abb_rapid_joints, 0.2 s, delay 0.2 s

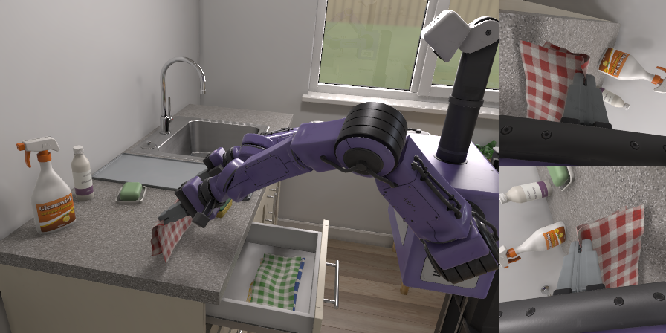R joints 85 22 101 91 7 95 132, 668 -37 1056, 81 -2 -59, -59 1 -81, 2. L joints 142 16 27 101 -107 -34 20, 671 151 1056, 81 -1 -58, 58 -1 81, 2. Torso joints 731. Base. Camera 331 902 1555, 18 -90 -41, -98 -21 4
T_ROB_R: MoveAbsJ [85.2,22.3,100.7,91.2,6.5,94.7,131.6], vmax, fine, tool0;
T_ROB_R: g_MoveTo 2.3;
T_ROB_L: MoveAbsJ [142.5,15.8,27.4,101.5,-106.5,-33.7,19.8], vmax, fine, tool0;
T_ROB_L: g_MoveTo 2.0;
Set_torso [730.7];
Set_base [0.0,0.0,0.0];

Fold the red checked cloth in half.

T_ROB_R: MoveAbsJ [85.2,22.3,100.8,91.1,6.5,94.6,131.6], vmax, fine, tool0;
T_ROB_R: g_MoveTo 5.4;
T_ROB_L: MoveAbsJ [142.4,15.8,27.4,101.3,-106.6,-33.6,19.8], vmax, fine, tool0;
T_ROB_L: g_MoveTo 0.0;
Set_base [0.2,0.0,0.0];
